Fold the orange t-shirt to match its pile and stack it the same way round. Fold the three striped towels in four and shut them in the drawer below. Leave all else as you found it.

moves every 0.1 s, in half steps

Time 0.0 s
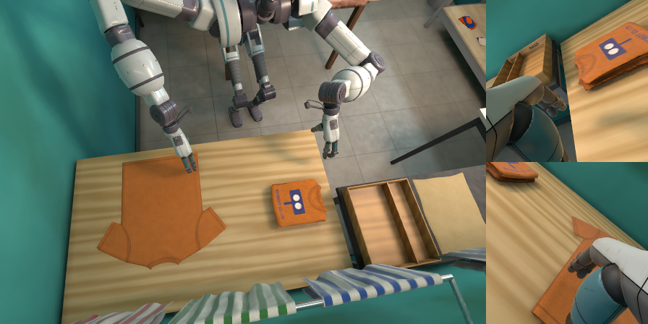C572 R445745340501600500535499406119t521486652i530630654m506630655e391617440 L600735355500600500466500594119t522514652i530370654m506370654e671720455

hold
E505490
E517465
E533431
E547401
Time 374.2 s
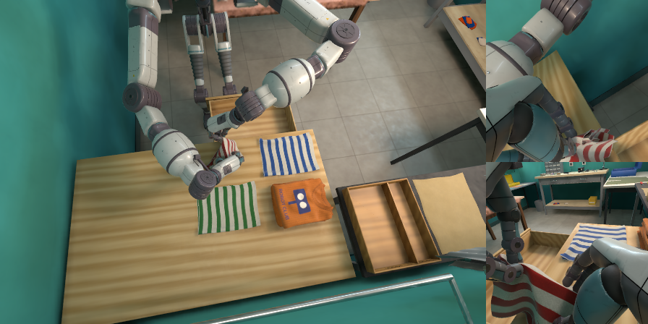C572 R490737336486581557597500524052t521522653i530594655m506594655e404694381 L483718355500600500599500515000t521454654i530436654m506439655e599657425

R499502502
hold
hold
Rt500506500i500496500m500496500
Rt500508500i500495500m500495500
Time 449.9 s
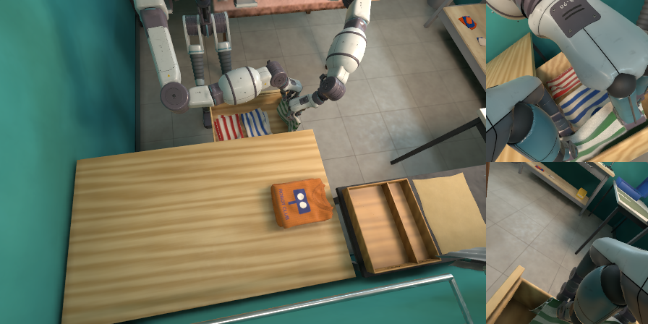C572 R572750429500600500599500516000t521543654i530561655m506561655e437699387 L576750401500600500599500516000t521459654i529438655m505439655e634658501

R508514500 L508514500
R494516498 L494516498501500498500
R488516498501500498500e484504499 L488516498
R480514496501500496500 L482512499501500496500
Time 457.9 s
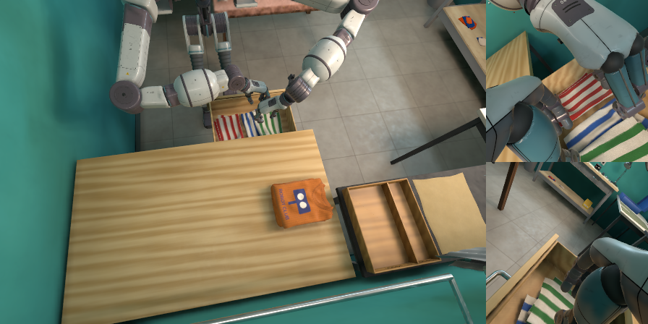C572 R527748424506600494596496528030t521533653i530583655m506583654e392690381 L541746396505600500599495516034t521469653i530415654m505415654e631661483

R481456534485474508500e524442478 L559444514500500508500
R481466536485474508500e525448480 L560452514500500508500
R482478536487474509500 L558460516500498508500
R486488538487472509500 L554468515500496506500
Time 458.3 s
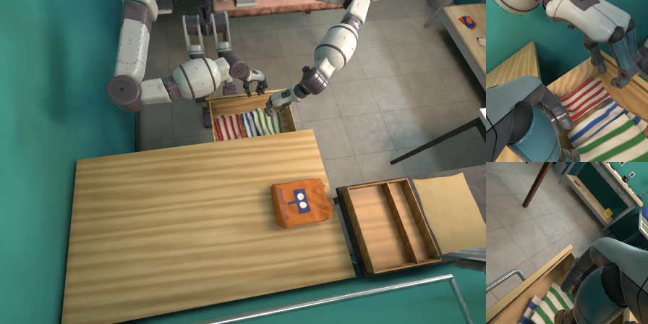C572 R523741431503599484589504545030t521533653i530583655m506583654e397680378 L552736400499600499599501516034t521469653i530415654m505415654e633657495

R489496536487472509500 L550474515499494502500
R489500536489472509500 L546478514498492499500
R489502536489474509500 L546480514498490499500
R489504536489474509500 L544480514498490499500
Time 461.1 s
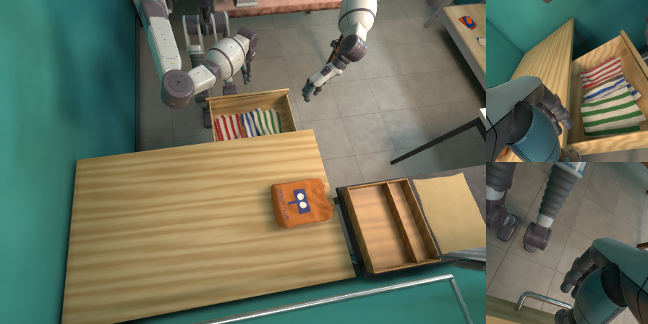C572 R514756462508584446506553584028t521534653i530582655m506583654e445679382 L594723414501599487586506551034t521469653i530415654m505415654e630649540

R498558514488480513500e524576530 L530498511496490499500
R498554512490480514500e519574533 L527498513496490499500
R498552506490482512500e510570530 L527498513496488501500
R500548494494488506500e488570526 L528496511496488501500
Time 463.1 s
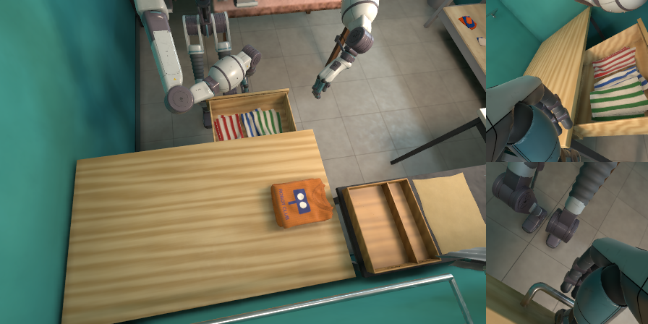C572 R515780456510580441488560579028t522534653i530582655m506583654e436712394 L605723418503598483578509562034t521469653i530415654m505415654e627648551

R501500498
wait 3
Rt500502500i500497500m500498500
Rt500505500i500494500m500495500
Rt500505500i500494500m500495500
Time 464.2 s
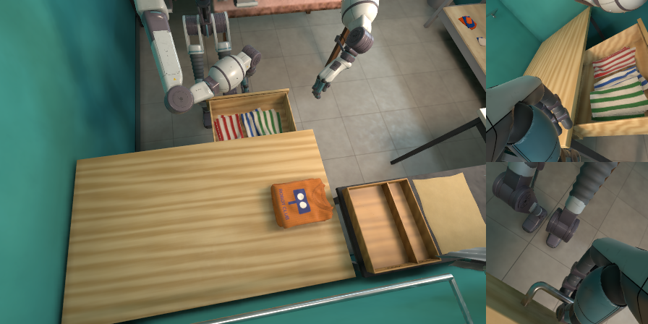C572 R515780456510580440488560579009t522542654i530570655m506573655e436711393 L605722418503598483578509562034t521469653i530415654m505415654e627648551

Rt500505500i500493500m500495500
Rt500500499i500495499m500495500
Ri500497499m500495500
Rt500503499i500495499m500500499
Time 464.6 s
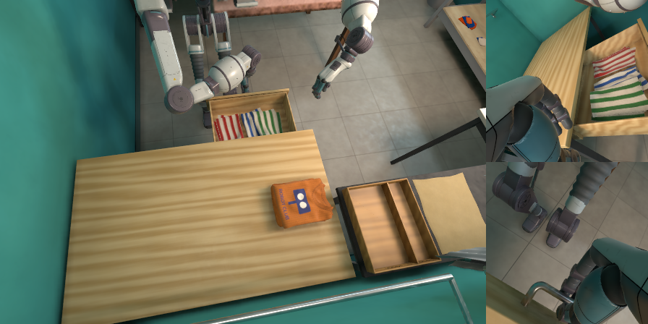C572 R515780456510580440488560579004t522542653i530567656m506568655e436712393 L605723418503598483578509562034t521469653i530415654m505415654e627648551

Rt501513497i500491497m500498498
Rt502521494i499485494m500496497
Rt502526491i499481492m500493497
hold
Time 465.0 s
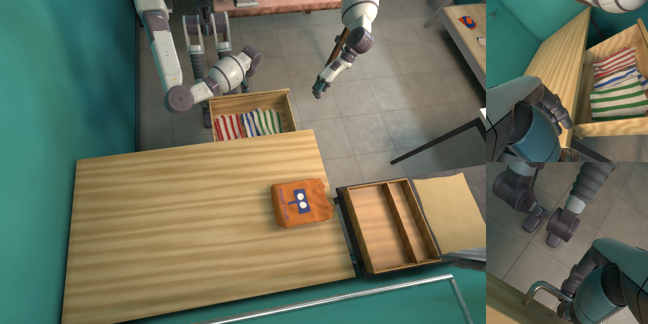C572 R515780455510580440488560579000t522546653i531566655m505567653e436712393 L605723418503598483578509562034t521469653i530415654m505415654e627648551

hold
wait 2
R502496494
R503496484
R505496470
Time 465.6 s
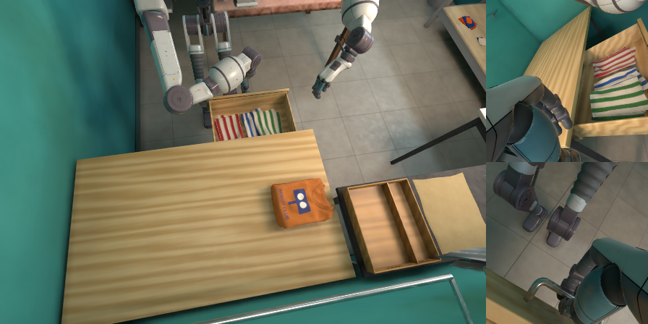C572 R515780454510580441488560579000t522552652i531567656m505565653e435711393 L605723418503598483578509562034t521469653i530415654m505415654e627648551

R506496460t502517494i498480492m501496498
R506496454
R506496454497498501500
R505496456496498501500
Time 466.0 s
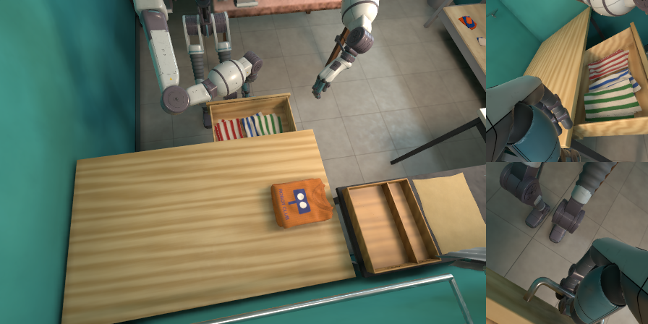C572 R517780445510579440488561578000t522552652i533567656m506565653e432708391 L605723418503598483578509562034t521469653i530415654m505415654e627648551

R505496456494498500500
R505496456494500500500t502515494i495479491
R506496454492500500500
R506496454492498500500
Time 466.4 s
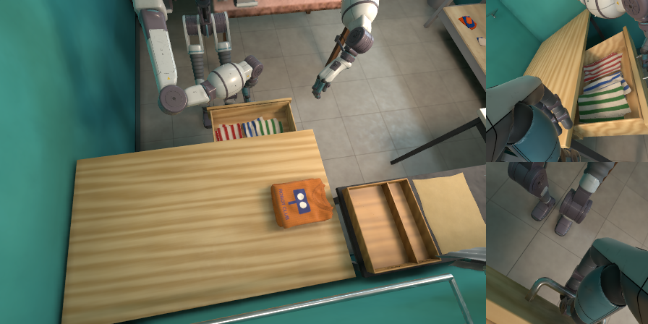C572 R518780436510576436488565575000t520552651i525567655m506564652e431706389 L605722418503598483578509562034t521469653i530415654m505415654e627648551

R510494455492498498500
R509494457492500498500
R509494457492500498500
R509494457492500500500
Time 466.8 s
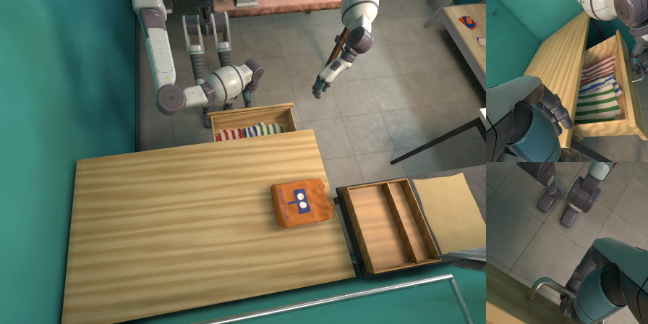C572 R519780428511573432489569572000t520552651i525567655m506564652e430703387 L605722418503598483578509562034t521469653i530415654m505415654e627648551

R510494455492500500500
R510494455492500498500
R510494455492500498500
R510494455492500498500
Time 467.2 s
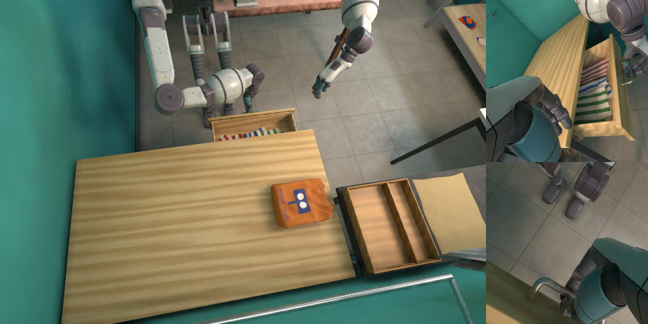C572 R520780419511569428489573568000t520552651i525567655m506564652e429700386 L605722418503598483578509562034t521469653i530415654m505415654e627648551

R509494457492498500500
R509496457490498499500
R510496455490500499500
R510494455492500498500t503514495i504477491
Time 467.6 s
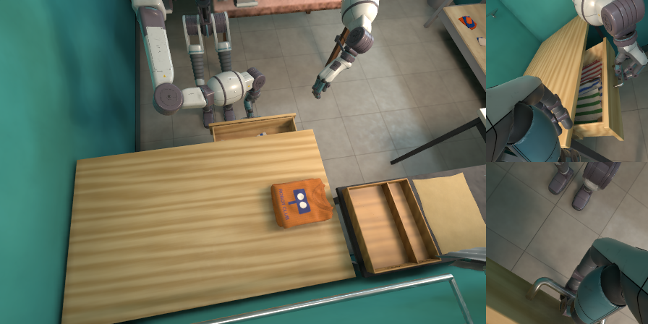C572 R522780411512564424490577563000t520552651i525567655m506564652e428698385 L605722418503598483578509562034t521469653i530415654m505415654e627648551

R510494455492500498500
R510496455492500498500i503479491
R508496454494500500500
R507494456494498500500t502515494i502477490
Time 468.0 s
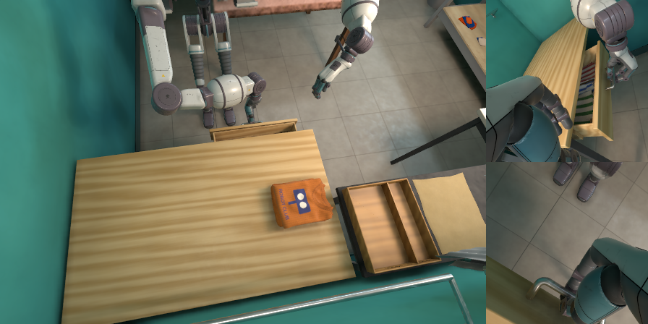C572 R523780402512561421490580560000t520552652i525566655m506563652e428696384 L605722418503598483578509562034t521469653i530415654m505415654e627648551

R510494455494498498500t503517493i504479492e500480492
R510496455492500498500
R508496454492500500500
R503494463i497479491
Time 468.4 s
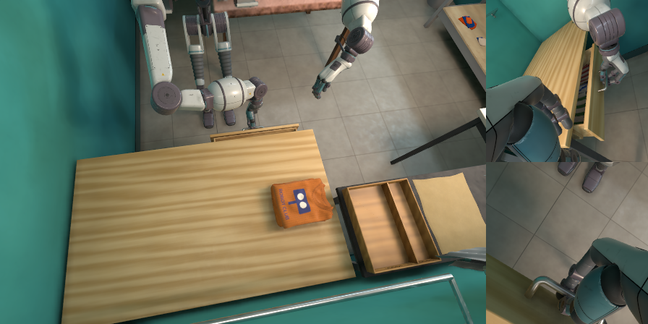C572 R525780393513556418491583556000t523553651i533566656m506563652e428694383 L605723418503598483578509562034t521469653i530415654m505415654e627648551

R503494470496498501500
R502494473
R502494473496500499500 L499498502
R502494473496500499500
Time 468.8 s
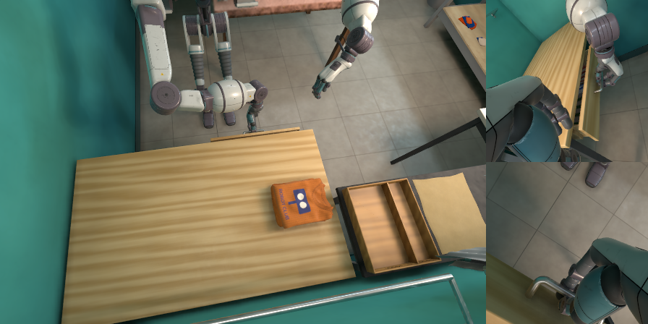C572 R526780389513554417492584554000t523553651i533566655m506563652e427693382 L605722419503598483578509562034t521469653i530415654m505415654e627648551

R501494475
R501494477497498501500
R502494480497498501500
R500494485
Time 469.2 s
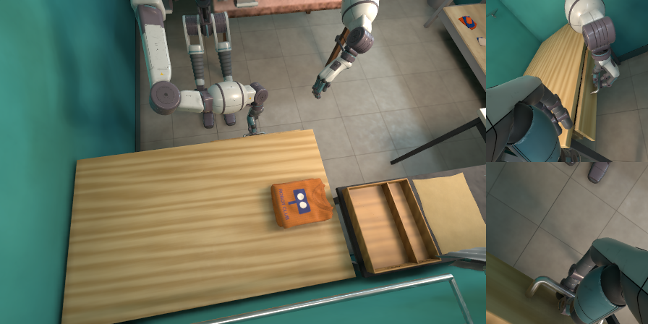C572 R527780385513553416493585553000t523553651i533566655m506563652e427692382 L605722418503598483578509562034t521469653i530415654m505415654e627648551

hold
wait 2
R498494493
R500494487
R501494484
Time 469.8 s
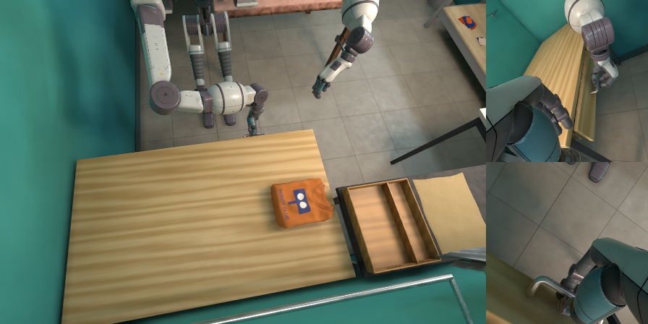C572 R527780384514553416492585552000t523553651i533566655m506563652e427692382 L605722419503598483578509562034t521469653i530415654m505415654e627648551

R501494484
R500494485
R500494487
R500494487
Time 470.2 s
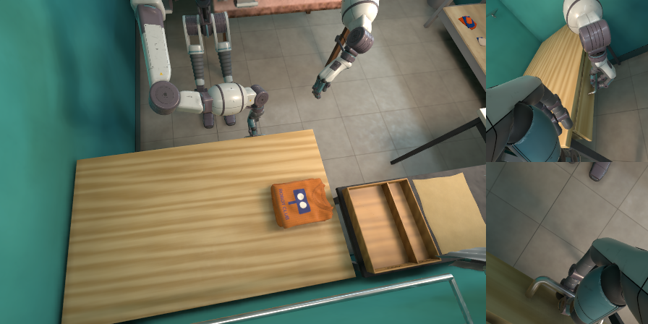C572 R527780382513553416493585552000t523553651i533566655m506563652e427692382 L605722419503598483578509562034t521469653i530415654m505415654e627648551

R499494489
hold
R500494494
R499494496
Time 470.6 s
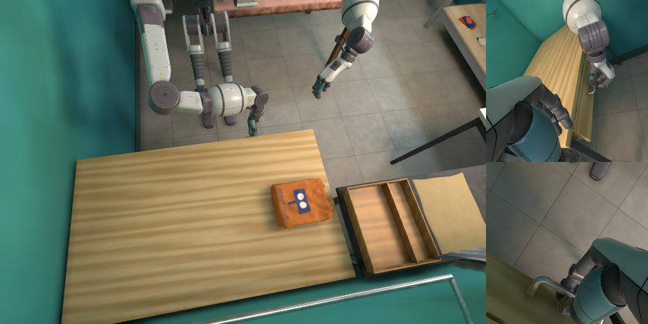C572 R527780381514553416492585553000t523553651i533566655m506563652e427692382 L605722419503598483578509562034t521469653i530415654m505415654e627648551

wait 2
R499494496
R500494494
R499494491
R499494491
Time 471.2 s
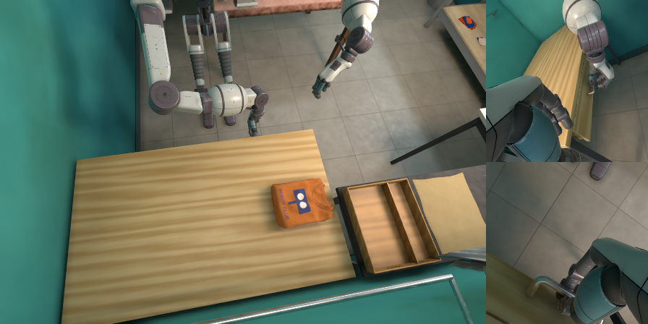C572 R527780380514553416492585553000t523553651i533566655m506563652e427692382 L605722419503598483578509562034t521469653i530415654m505415654e627648551

hold
hold
R499494496
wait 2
R498494499t501508497i498490497m500499500
R497494501t500499500i500499500m500499500
R497494503i500500499m500501500
R498496506i500499499
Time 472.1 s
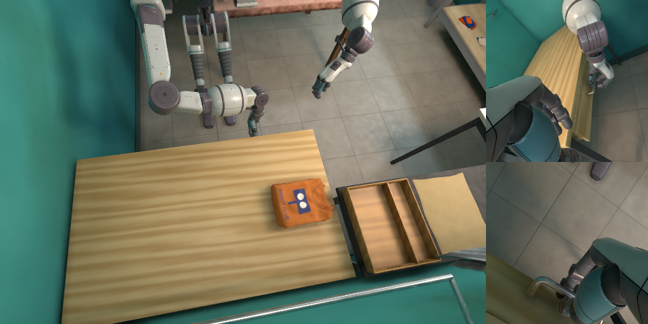C572 R527780380514553416492585552000t523551652i533569656m506563652e427691382 L605722418503598483578509562034t521469653i530415654m505415654e627648551

R498496508t500499500m500502500
R498498508i500500499
R498498508t500495500i500503499m500505499
Rt500488501i500511499m500511500
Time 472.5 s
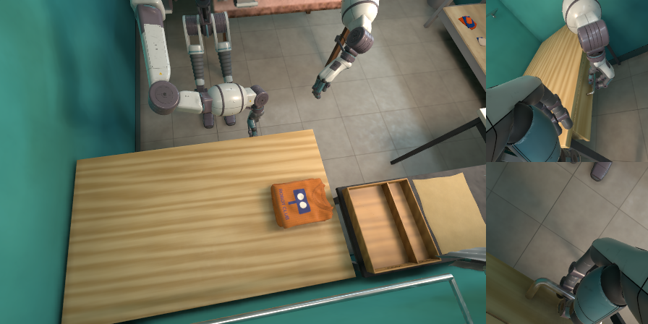C572 R527780381514553416492585552000t522549652i533570655m506568653e427691382 L605722418503598483578509562034t521469653i530415654m505415654e627648551

Rt499482501i498517499m500514500
R501500503t499485501i497512500m500517501
Rt499493500i497505500m500508501
Rt500499500m500502501
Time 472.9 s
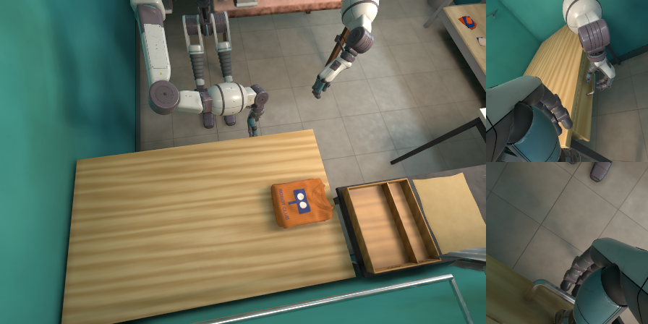C572 R527780381514553416492585552032t522533653i531585655m506585653e427691382 L605722419503598483578509562034t521469653i530415654m505415654e627648551

Ri499499500
hold
Rt499499501
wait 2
R498492514
R495482530
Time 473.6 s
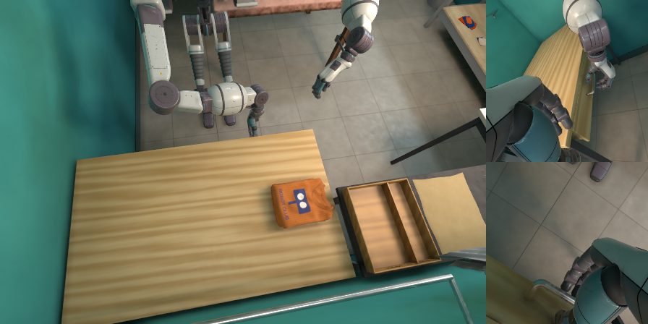C572 R527779382514553416492585552030t521533654i530584655m506583654e427691382 L605722419503598483578509562034t521469653i530415654m505415654e627648551

R493472544
R491468550e508488496
R493466548503504497500t500501500
R493468542504508493500
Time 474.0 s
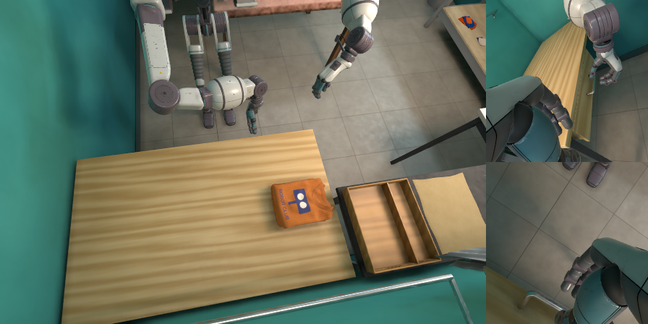C572 R525773392514553417493585553031t521532654i530584655m506583654e427690381 L605722419503598483578509562034t521469653i530415654m505415654e627648551

R490470532510512488500
R486472525510512486500
R490480514507510490500
hold
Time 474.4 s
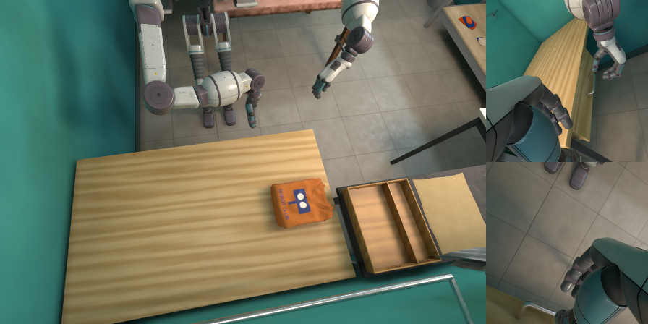C572 R523768397512557419504581558030t521533654i530584655m506583654e422691381 L605722419503598483578509562034t521469653i530415654m505415654e627648551

hold
hold
R500500500
R497498501503500499500t500498500i500501500m500501501 Lt500502500i500498500m500498500
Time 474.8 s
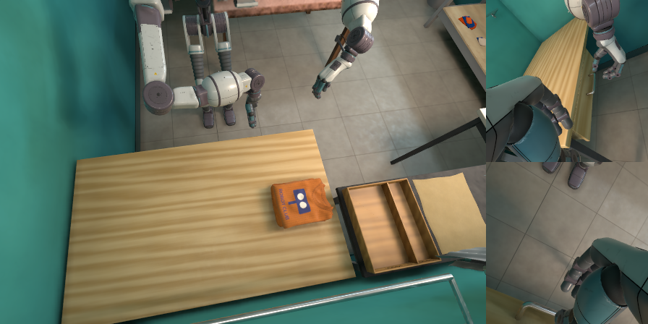C572 R523768397512557419504581558030t521533654i530584655m506583654e422691381 L605722419503598483578509562034t521469653i530415654m505415654e627648551

R489488509506506494500t500495500i500504500m500505501 Lt500505500i500495500m500495500
R481478515510512486500t500491500i500508500m500508500 Lt500509500i500492500m500491500
R473472519512514483500t500490500i500510500m500510500 Lt500511500i500490500m500490500
R468472515514516481500t500489500i500511500m500511500 Lt500511500i500489500m500489500
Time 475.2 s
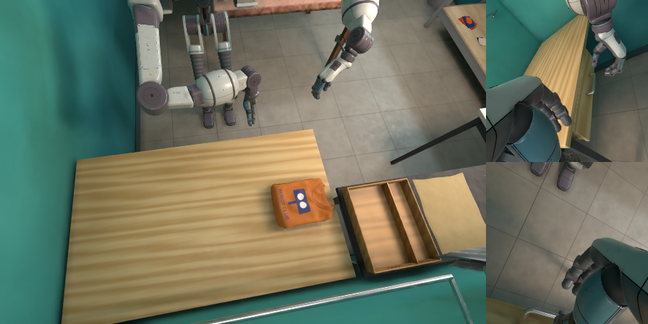C572 R520764400511561422514577562046t521525654i530591655m506591655e415692380 L605722419503598483578509562051t521478653i530406654m505406655e627648551

R466472515514516481500t500489500i500511500m500511500 Lt500511500i500489500m500489500
R465472512514516481500t500488500i500511500m500511500 Lt500511500i500489500m500489500
R465472510512516481500t501488500i500511500m500511500 Lt500512500i500489500m500489500
R464472508512516483500t501489500i500511500m500511500 Lt500512500i500489500m500489500
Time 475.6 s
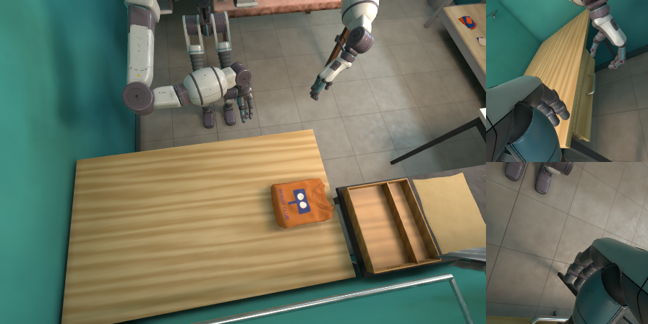C572 R513758402511567427531568567074t521511654i530605655m506605655e401694381 L605722419503598483578509562079t521491653i530392655m505392655e627648551

R464474508513516485500t500489500i500511500m500511500 Lt500511500i500490500m500490500
R466472508513518485500t500490500i500509500m500509500
R464474508513520485500
R465474506514520488500 Li500499500
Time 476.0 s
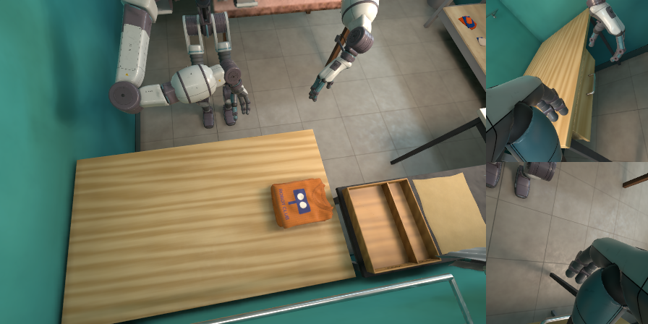C572 R506753404510573432546557568098t521498654i530617655m506617655e388695384 L605722419503598483578509562099t521502653i530383655m505382655e627648551

R461474505514520490500
R461474505514520490500
R458474506512522489500
R457472503512522489500e435492520
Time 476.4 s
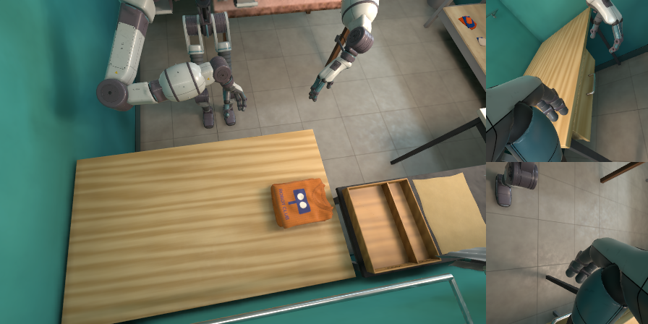C572 R497748406506579438560547565100t521497654i530618655m506618655e375695387 L605722419503598483578509562100t521502653i530382655m505382655e627648551

R455474505514520490500
R454474500514520488500
R451476502514522488500
R450474499512522489500
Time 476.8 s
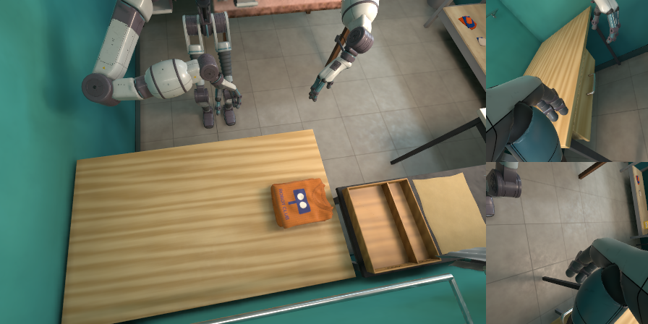C572 R488743406504584446572535560100t521497654i530618655m506618655e361694393 L605722419503598483578509562100t521502653i530382655m505382655e627648551

R449476501512520489500
R448476501514520490500
R444476497514522490500
R442474497514522490500
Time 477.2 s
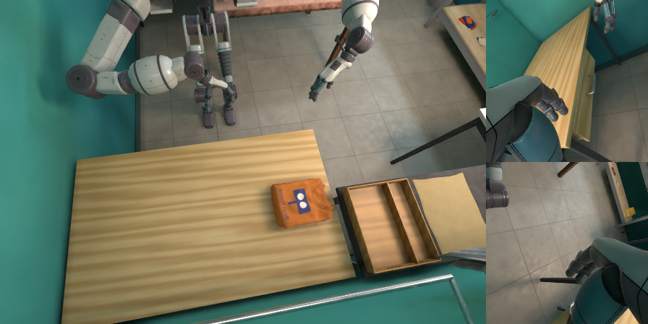C572 R477738407503588453583524551100t521497654i530618655m506618655e346691400 L605722419503598483578509562100t521502653i530382655m505382655e627648551

R442476497514522488500
R441476494512520487500
R439478494512520489500
R440478492514520490500e423460560
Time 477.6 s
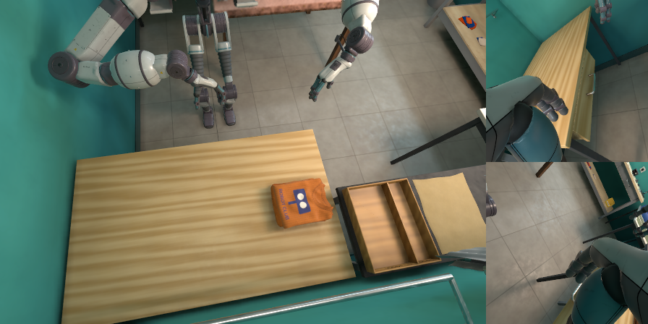C572 R465733406504592461591513540100t521497654i530618655m506618655e329686412 L605722419503598483578509562100t521502653i530382655m505382655e627648551

R450482493511518491500e438462552
R463488491508512494500
R481494494505506497500
hold
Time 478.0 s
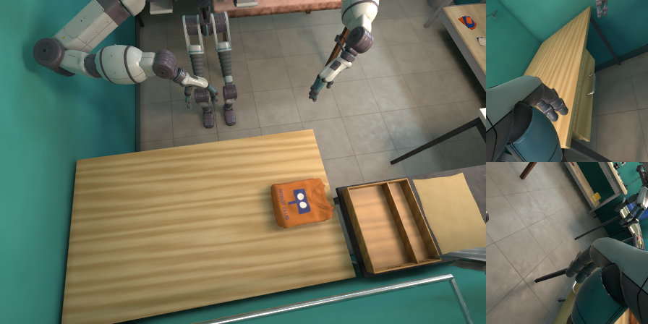C572 R458730405506594466594506532100t521497654i530618655m506618655e319680420 L605722419503598483578509562100t521502653i530382655m505382655e627648551

hold
hold
hold
hold
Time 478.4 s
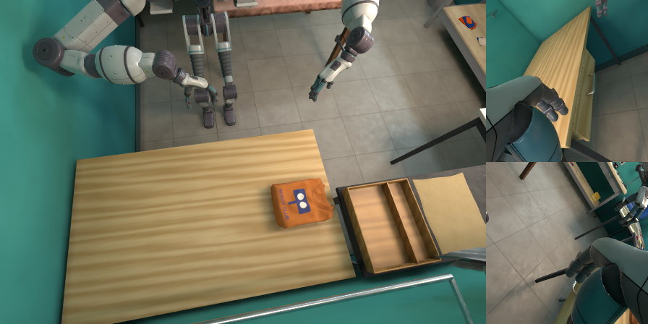C572 R458730405505594466595506532100t521497654i530618655m506618655e319680420 L605722419503598483578509562100t521502653i530382655m505382655e627648551

hold
hold
hold
hold
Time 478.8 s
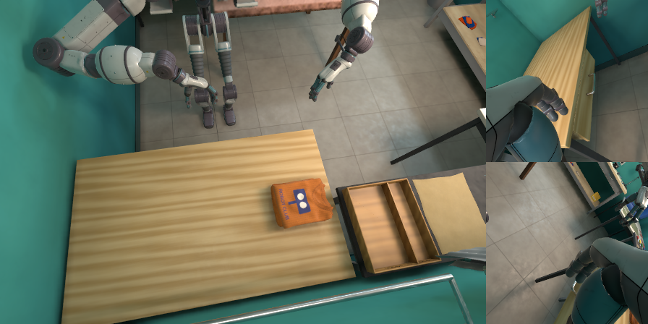C572 R458730405505594466595506532100t521497654i530618655m506618655e319680420 L605722419503598483578509562100t521502653i530382655m505382655e627648551

hold
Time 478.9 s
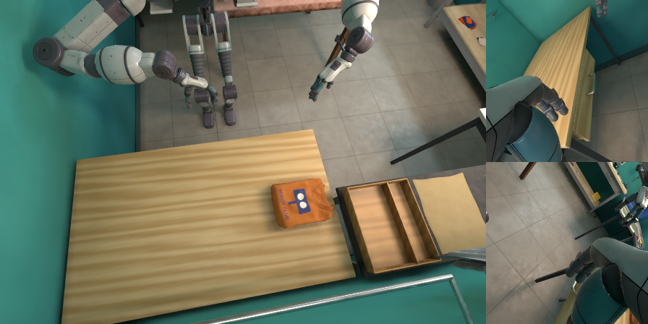C572 R458730405505594466595506532100t521497654i530618655m506618655e319680420 L605722419503598483578509562100t521502653i530382655m505382655e627648551

hold
hold
hold
hold
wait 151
done
